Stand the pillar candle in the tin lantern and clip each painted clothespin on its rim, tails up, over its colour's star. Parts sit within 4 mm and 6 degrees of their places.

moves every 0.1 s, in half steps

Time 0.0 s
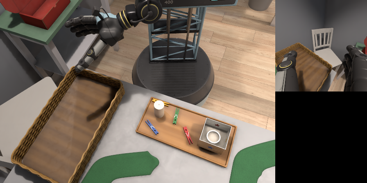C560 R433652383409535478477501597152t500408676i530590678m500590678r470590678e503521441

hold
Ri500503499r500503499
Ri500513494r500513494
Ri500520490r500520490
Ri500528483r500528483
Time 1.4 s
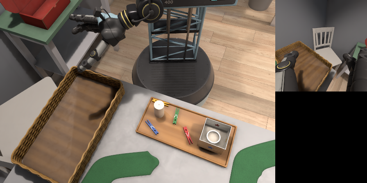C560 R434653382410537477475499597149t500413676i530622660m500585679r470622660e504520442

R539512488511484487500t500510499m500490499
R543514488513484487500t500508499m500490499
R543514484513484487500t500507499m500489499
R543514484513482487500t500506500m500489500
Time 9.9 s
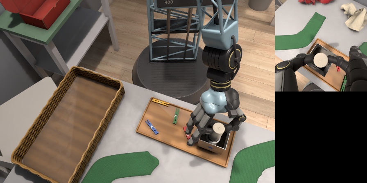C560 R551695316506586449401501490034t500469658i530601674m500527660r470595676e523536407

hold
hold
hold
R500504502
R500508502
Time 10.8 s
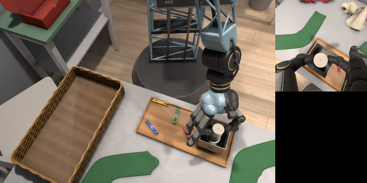C560 R551697316506586449401501490034t500469658i530601674m500527660r470595676e521538404

R498512500
R498512502
R500510502
R500508500
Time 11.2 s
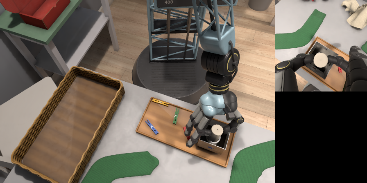C560 R551700316506586449401501490034t500469658i530601674m500527660r470595676e519540402

R500510500
R500510500
R500498500
hold
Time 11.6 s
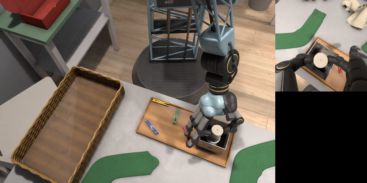C560 R551700316506586449401501490034t500469657i530601674m500526659r470595676e519540402

hold
hold
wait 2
Rt500504499i500504498m500494498
Rt500501500i500501500m500499500
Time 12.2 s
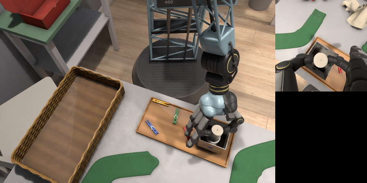C560 R551700316506586449401501490035t500469657i530603674m500527660r470595676e519540402

Rt500499500m500501500
hold
Rt500499500
Rt500499500m500501500
Rt500495500i500506497m500505500r500505497
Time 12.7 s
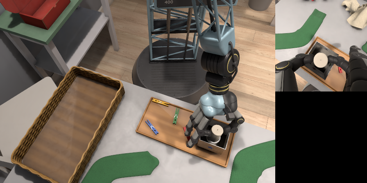C560 R551700316506586449401501490037t500468657i530600675m500528660r470595676e519540402

Rt500494501i500513491m500507500r500516491
Rt500495501i500517488r500519489
Rt500499500i500512492m500502500r500519488
R500498500i500513490r500514490
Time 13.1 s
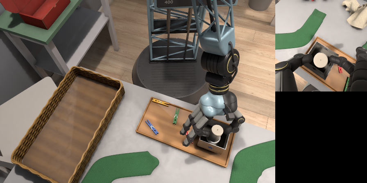C560 R551700316506586449401501490049t500463658i530615665m500535660r470613666e519540402

R500494500i500509493r500510492
R500488500r500506495
R500480500i500503497r500504497
R500476500
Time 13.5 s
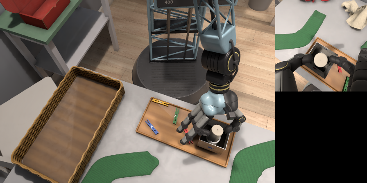C560 R551697316506586449401501490048t500463658i530622659m500534660r470624658e520538404

R500474502i500503497
R500476500i500504496
R500478500r500501499
R498484500
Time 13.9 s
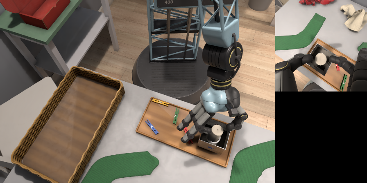C560 R551693316506586449401501490048t500463658i530622660m500534660r470623658e524535408

R500490500i500505496
hold
Ri500503497r500502498
hold
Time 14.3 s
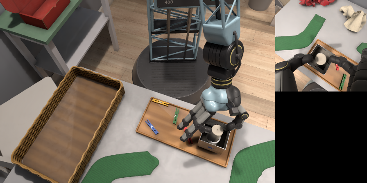C560 R551691316506586449401501490048t500463658i530625656m500534660r470623658e525534410

R498496502500500502500t500502500m500497500
R494486504498502504500t500506500m500494500r500502498
R488478511494506506500t500509500m500491500r500502498
R475480519489514513500t500510500m500489500
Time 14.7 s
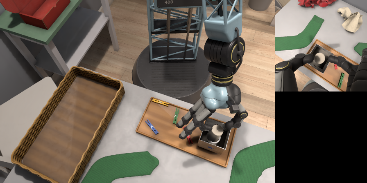C560 R550688317503585447400498492038t500468658i530625656m500529660r470622659e528532412

R461488528487520517500t500511500m500489500
R450500536487524517500t500509500m500495500
R440512543489526515500t500503500m500499500
R432526547498528510500t500498499i500498502m500497499r500502498
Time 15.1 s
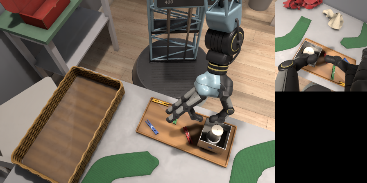C560 R539688325484579440401487509020t500478658i530625656m500520660r470622659e529530414

R430540547508528504500t500497500i500499501m500499500r500503497e491512484
R434548543516524497500t500501500m500498500e485514481
R438556537524518493500t500501500m500499500r500503497e489516477
R449560530528514491500t500504498i500497502m500495498r500501499e495520470
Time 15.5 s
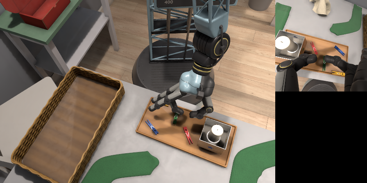C560 R524698334475585453404486525019t500476658i530624657m500519660r470621660e526533410

R463562522526510491500t500503500i500501499m500499500r500503497e498526464
R475560515518506493500t500502500i500501499m500498500e496532460
R484552509512504495500t500500501m500502501
R492536504t500501501r500505496
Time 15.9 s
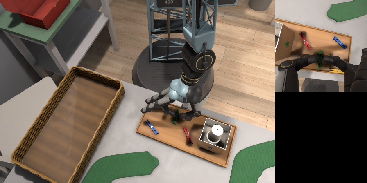C560 R518711338478592467405488528015t500479658i530624657m500517660r470620661e525539402

R498520502t500501500
R500508502
hold
hold
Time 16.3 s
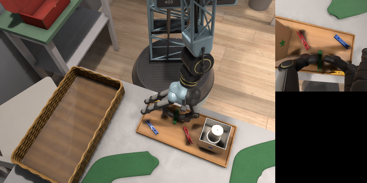C560 R517714339478592467405488528016t500479658i530624657m500518660r470625657e524541400

hold
R500500500
R500504500500498498500
R500508500500496498500
R498510500
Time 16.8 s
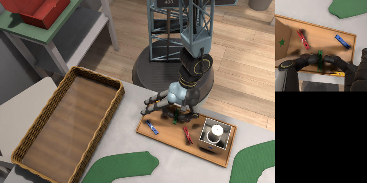C560 R517715339479592467404488527016t500479658i530624657m500518660r470625657e522542399

R500510500
R502510500
R500510500
R500510500
